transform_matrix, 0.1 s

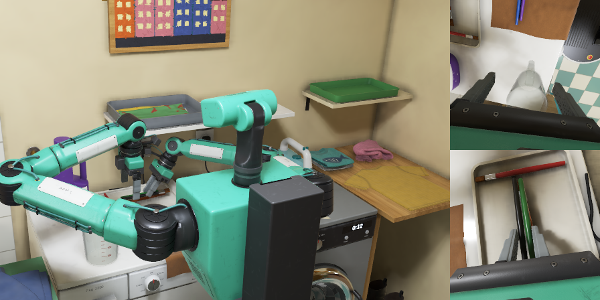R 752 -1 42, 4 55 -84, 100 -3 3, 24. L 467 171 225, 10 0 -100, -100 1 -10, 101. Base. Camera -1005 691 991, 80 -47 -38, -49 -87 5
right matrix: 0.007 0.999 0.039 0.752 0.836 -0.027 0.549 -0.001 0.549 0.028 -0.835 0.042; gripper: 0.024
left matrix: -0.012 -0.995 0.095 0.467 -1.000 0.012 -0.002 0.171 0.001 -0.095 -0.995 0.225; gripper: 0.101
base: 0.000 0.000 0.000

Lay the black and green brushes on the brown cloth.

right matrix: 0.005 1.000 0.029 0.716 0.834 -0.020 0.552 -0.006 0.552 0.021 -0.833 0.042; gripper: 0.021
left matrix: -0.012 -0.995 0.096 0.467 -1.000 0.012 -0.001 0.171 0.000 -0.096 -0.995 0.225
